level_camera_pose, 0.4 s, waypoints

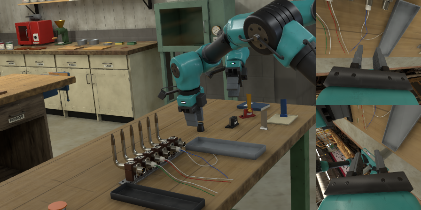R 236 377 1572, -21 65 -73, 18 76 62, 32. L 85 431 1431, 10 98 15, 55 -18 82, 29. Camera 1443, -2 25 97, 100 9 0
R559594643479565427518576562032 L521608608510598515555482582029

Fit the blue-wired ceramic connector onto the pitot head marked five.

L521607608510598515555482582029
